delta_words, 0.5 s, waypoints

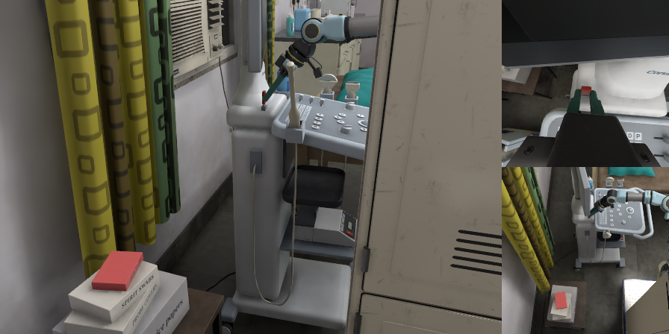R 48 362 1314, -56 82 14, 25 0 97, 17. Camera 851, 0 42 91, 100 1 0

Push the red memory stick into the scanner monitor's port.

R right 1 down 5 tipaway 0 close 17
